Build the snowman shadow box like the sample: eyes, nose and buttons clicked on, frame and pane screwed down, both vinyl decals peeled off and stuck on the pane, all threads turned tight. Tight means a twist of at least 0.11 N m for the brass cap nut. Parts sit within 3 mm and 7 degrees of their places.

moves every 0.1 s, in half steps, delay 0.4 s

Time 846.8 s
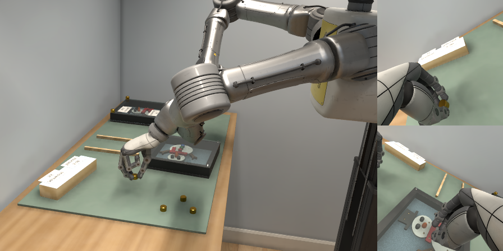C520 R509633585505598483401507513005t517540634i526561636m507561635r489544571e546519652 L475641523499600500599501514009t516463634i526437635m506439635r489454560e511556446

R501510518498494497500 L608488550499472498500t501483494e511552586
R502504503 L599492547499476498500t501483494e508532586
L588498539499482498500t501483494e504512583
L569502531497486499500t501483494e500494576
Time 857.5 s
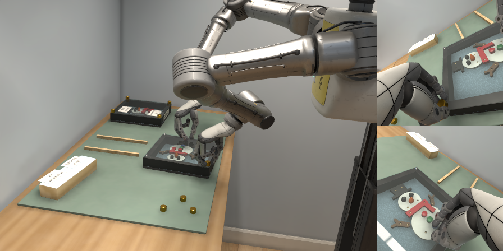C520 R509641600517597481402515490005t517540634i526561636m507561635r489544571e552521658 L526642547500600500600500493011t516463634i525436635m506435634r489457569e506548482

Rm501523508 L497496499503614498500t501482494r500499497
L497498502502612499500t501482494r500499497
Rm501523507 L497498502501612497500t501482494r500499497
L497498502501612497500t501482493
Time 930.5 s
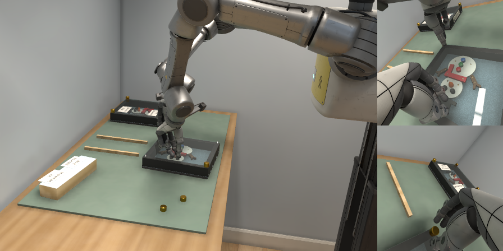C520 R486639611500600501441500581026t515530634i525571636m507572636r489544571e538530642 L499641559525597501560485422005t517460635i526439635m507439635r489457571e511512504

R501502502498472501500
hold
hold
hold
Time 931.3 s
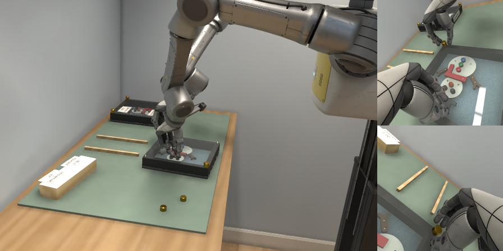C520 R486641611500600500402500518026t515530634i525571636m507572636r489544571e545524652 L499641559525597501560485422005t517460635i526439635m507438635r489457571e511512504

R500500500 Lm502475508
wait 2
R500500500500504500500t501504500i500496500m500496500
R502502499499508498500t501506500i500493500m500494500 Lm501476508
R501502497499508498500m500494500
R499500498500510500500t501505500i500493499m500494499
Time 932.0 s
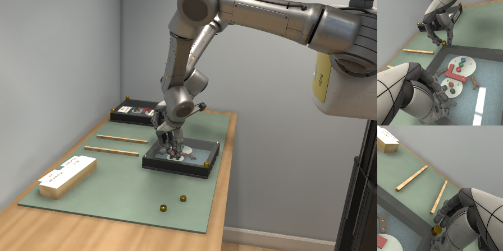C520 R486641611500600500402500518026t515530634i525571636m507572636r489544571e545524652 L499641559525597501560485422005t517460635i526439635m507439635r489457571e511512504

R502498499500514500500t501505500i500493499m500494499
R502498499500522500500t500500499i500498500m500494500
R501500497502556499500t500505498i499496498m500497498
R501500497502594499500t501513495i498493497m499494496r500500497
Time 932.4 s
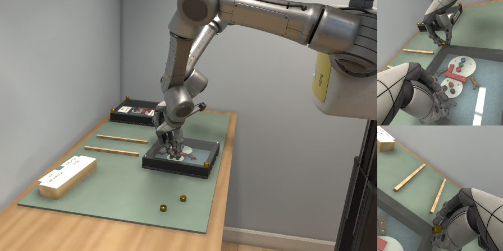C520 R486641611500600500403500524014t516535635i525565636m507565636r489544571e544525651 L499641559525597501560485422005t517460635i526439635m507439635r489457571e511512504

R500500496500608500500t502521493i498490496m499492495
R500498496502612499500t502521493i498490496m499491496r500500497e461546442 Lm502477508
R501498497502612499500t502519493r500500497
R498498497502610499500t502519493i498490496r500500497
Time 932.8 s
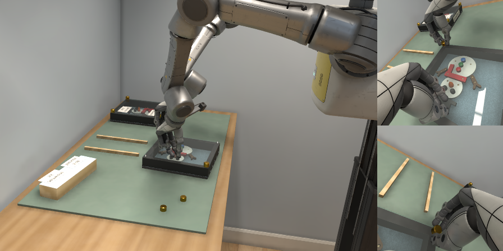C520 R486642611500600499422501562012t516536634i526563635m507563635r489544571e541530647 L499641559525597501560485422005t517460635i526439635m507439635r489457571e511512504

R499498498502610499500t501518494r500500497
R499498498502610499500t501518494r500500497
R499498498502612499500t501518494r500501497
R499498498500612500500t501518494r500501497
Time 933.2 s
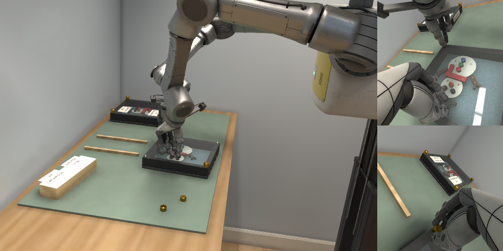C520 R486642611500600499495501600009t516538634i526563635m506563635r489544567e534540636 L499641559525597501560485422005t517460635i526439635m507439635r489457571e510512504

R499498498500610500500t501518494r500501497
R500498500500608500500t501517494i497488496r500501498
R500498500501608502500t501517494
R502498499501608502500t501517494r500501499
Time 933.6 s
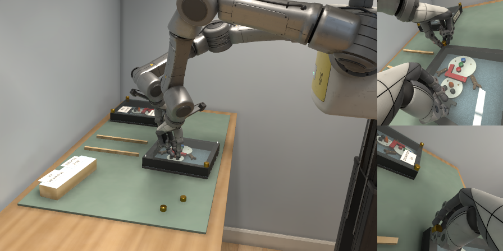C520 R485642611500600500572500569009t517538634i526564635m506563635r489545563e532551627 L499641559525597501560485422005t517460635i526439635m507439635r489457571e510512504

R502498499500608500500t501517494
R502498499500610500500t501517494
R502498499501610502500t501517494
R502498499499610503500t501517494 Lm501476508
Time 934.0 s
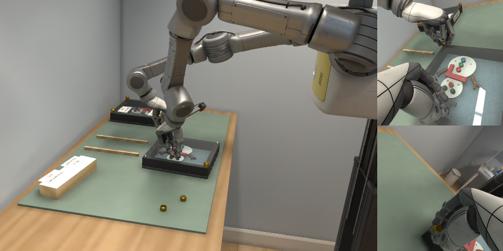C520 R485642611500600500600500492009t517538634i526564636m506563635r489546561e534560626 L499641559525597501560485422005t517460635i526439635m507439635r489457571e510512504

R503498501498610501500t501518494
R503498501498612501500t501518494
R502498499498610501500t501518494
R502498499498610501500t501518494
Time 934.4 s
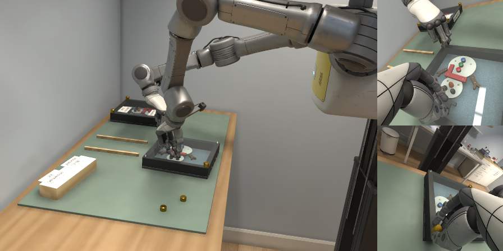C520 R485642612500600501560501420009t516538634i526564635m506563635r489546560e545566641 L499641559525597501560485422005t517460635i526439635m507439635r489457571e510512504

R502498499499610503500t500518494i498489496
R502498499499600503500t500518494
R501498497499564503500t500518494 Lm502477508
R501498497499524503500t500518494
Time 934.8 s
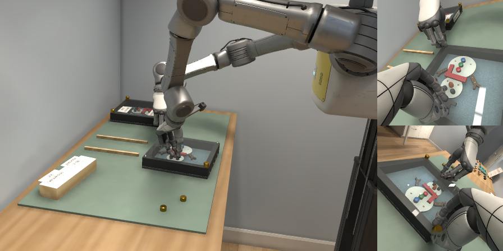C520 R485642612501600501479501402010t516537634i526563635m506563635r489546560e564568660 L499641559525597501560485422005t517460635i526439635m507439635r489457571e510512504

Rt500518493
Rt500519493
R501498497500498500500t500513496i498493498m500495498
R500498500500496500500t500505499i499497499m500498499
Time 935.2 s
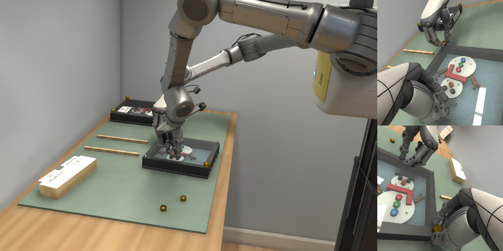C520 R485642612500600500435500424009t516537634i526563635m506562635r489546560e572563667 L499641559525597501560485422005t517460635i526439635m507439635r489457571e510512504

R500496500500488500500t500499500i500501500m500501500
R500492500502452499500
R498488501502414499500t500499500 Lm502476507
R499486498500394500500t500499500i500499499m500500499
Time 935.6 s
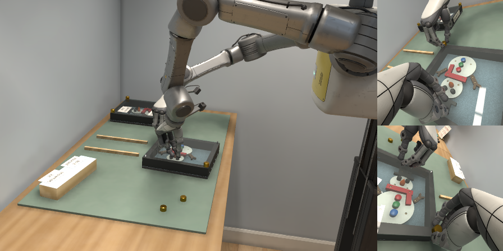C520 R485642612500600500436500423010t516537634i526564636m506563635r489546560e572564667 L499641559525597501560485422005t517460635i526439635m507439635r489457571e510512504

R498488497500388500500t500497500i500501499m500502499
R500492496502386499500t499494500i499506500m500507500r500499503
R501496497502386499500t499495500r500499506
R501498497503386498500r500499506 Lm501476508
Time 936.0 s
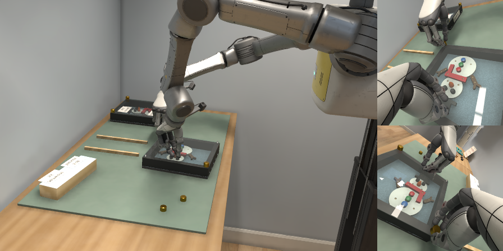C520 R485640612499600500486500401013t516536634i527565636m506564635r489546560e564567659 L499641559525597501560485422005t517460635i526439635m507439635r489457571e510512504

R501498497503386498500r500499506
R501496497503386498500r500499505
R502496496503386498500r500499504
R503496498504386500500
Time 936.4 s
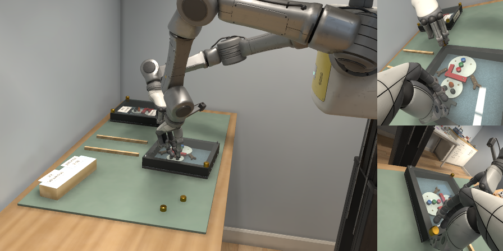C520 R485639612499600499566500425025t515530634i526571636m506571635r489545565e544564641 L499641559525597501560485422005t517460635i526439635m507439635r489457571e510512504

R502498499504386500500
R502500499504386500500
R502498499504386500500r500500501
R503498501503386501500 Lm502476507
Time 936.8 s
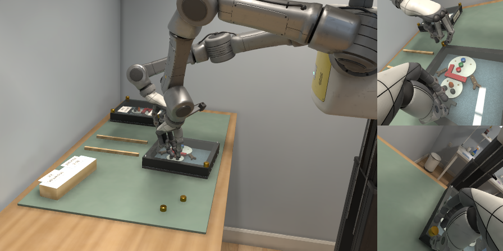C520 R485639611499600498600501502025t515530634i526571636m506571635r489544571e534557628 L499641559525597501560485422005t517460635i526439635m507439635r489457571e510512504

R503498501503388501500
R503498501502388499500
R503498501500388500500
R503500501500388500500
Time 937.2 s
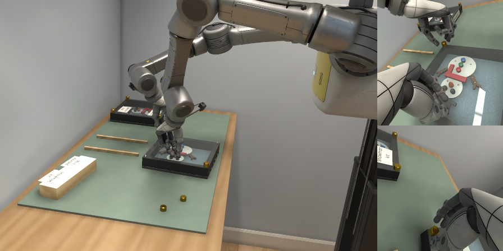C520 R485639611500600499562501578025t515530634i526571636m506571635r489544571e532548629 L499641559525597501560485422005t517460635i526439635m507439635r489457571e510512504

R503500501500388500500
R503502501500390500500
R501504502500388500500
R501508502498388501500 Lm501476508
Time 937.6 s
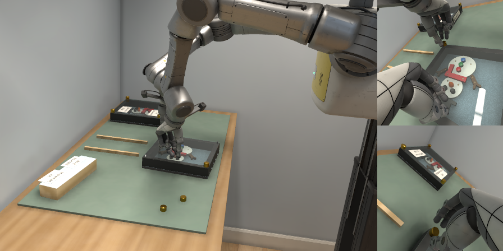C520 R485639611500600500480500598025t515530634i526571636m506571635r489544572e535536638 L499641559525597501560485422005t517460635i526439635m507438635r489457571e510512504

R501512502498392501500
R501510502498426501500
hold
hold
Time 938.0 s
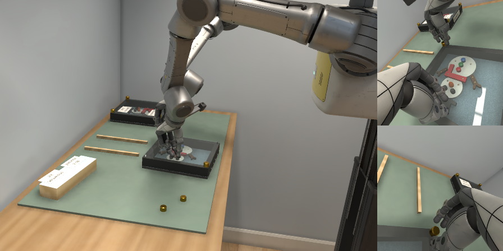C520 R486640611500600501413500549025t515530634i526571636m506571635r489544572e543528649 L499641559525597501560485422005t517460635i526439635m507438635r489457571e510512504

hold
R500500500500504500500t500501500i500498500m500499500
R500502500500508500500t501504500i500494500m500496500
R499502498500510500500t501505500m500495500
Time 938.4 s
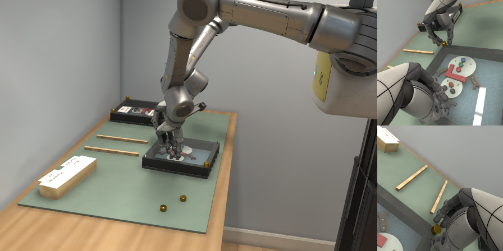C520 R486641612500600500402500518025t515530634i526571636m506571635r489544572e546526653 L499641559525597501560485422005t517460635i526439635m507439635r489457571e510512504

R499500498500510500500i500494500m500495500
R501498497500512500500t501504500i500494500m500495500 Lm502477508
R502500499500524500500t501504500i500493500m500495500
R501500497500558500500t500499500i500499499m500495500e474520471
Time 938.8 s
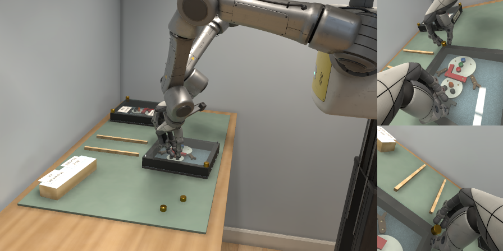C520 R486642612500600500403500523018t516533634i526567636m506568635r489544572e546527653 L499641559525597501560485422005t517460635i526439635m507439635r489457571e510512504

R499500498500592500500t500501500i499496499m500499500
R500500496502608499500t501509497i498493497m500497498r500500499 Lm502476507
R500500496501612497500t502518495i498490497m500495497r500500497
R501500497502612499500t502522492i498488496m500491495
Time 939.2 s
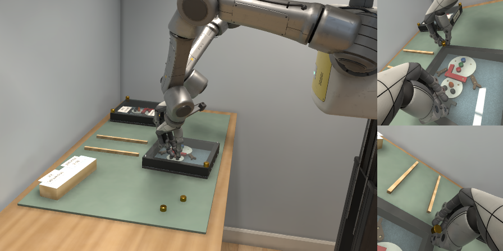C520 R486642612500600499411500546012t516535635i527563637m506563636r489544572e544529650 L499641559525597501560485422005t517460635i526439635m507439635r489457571e511512504

R501498497502612499500t502521493i498489496r500500497
R499498498502612499500t502520493i497489496r500500497
R499498498502612499500t502520493r500500497
R499498498500612500500t502520493r500500497 Lm501477508
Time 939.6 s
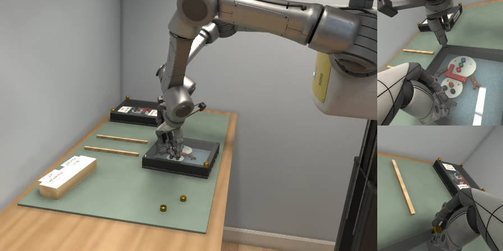C520 R485642611500600499474501597010t516536634i526562636m507562635r489544569e536539639 L499641559525597501560485422005t517460635i526439635m507439635r489457571e511512504

R499498498500612500500t502520493r500500497
R499498498500610500500t502519493i498488496r500501497
R497498499500608500500t502519493m499491496r500501497
R498498501500610500500t502519494r500501497
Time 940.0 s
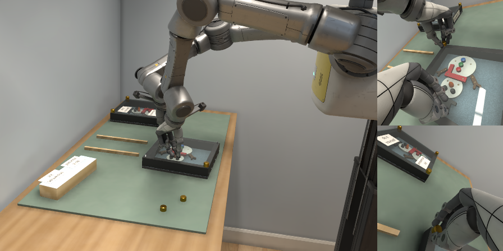C520 R485642611500600500556500583010t516537634i526562636m507563635r489544566e533550630 L499641559525597501560485422005t517460635i526439635m507439635r489457571e510512504

R501498502500610500500t501518494r500501498
R501498502500610500500t501518494 Lm501477507
R501500502501610502500t501519493r500502499
R501500502501610502500t501519493i496487495
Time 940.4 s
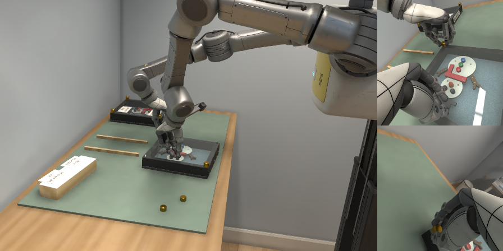C520 R485642611501600500599499513009t516538634i527563636m506563635r489545562e533559625 L499641559525597501560485422005t517460635i526439635m507439635r489457571e511512504

R501500502499610503500t501519493
R503500501499610503500t501518493 Lm502477507
R503500501499610503500t501518493
R501500502499610503500t501519493
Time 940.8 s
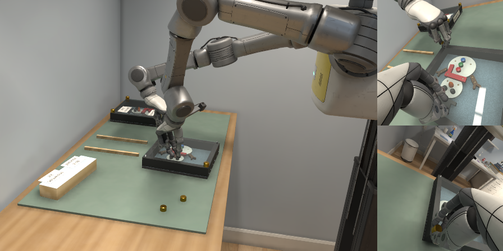C520 R485642612501600501575500434009t516538634i527562636m506562635r489547560e541566635 L499641559525597501560485422005t517460635i526439635m507438635r489457571e510512504

R501498502499610503500t501519493
R503500501499608503500t501518493
R502498499500602504500t501518494
R502498499500566504500t501518493
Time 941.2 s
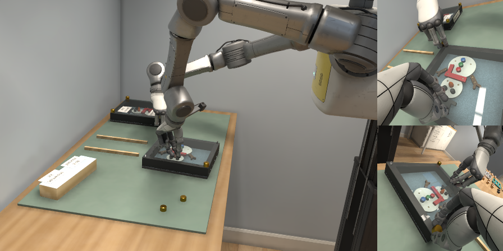C520 R485642612501600501500501400009t516537634i526562636m506562635r489547560e560570655 L499641559525597501560485422005t517460635i526439635m507438635r489457571e510512504

R502498499499522503500t501518494
Rt501518493 Lm501478507
Rt501518494
Rt501515495i498490496m500493497
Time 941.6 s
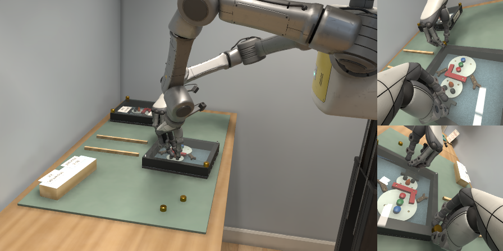C520 R485642612501600500436500423009t516537634i526563636m506562635r489547560e573566666 L499641559525597501560485422005t517460635i526439635m507438635r489457571e510512504

R500498500501494502500t500506499i499496499m500497499
R500496500501486502500t500499500i499500500m500501500
R500492500503452501500i499500500
R499488498503412501500t500499500i500500499
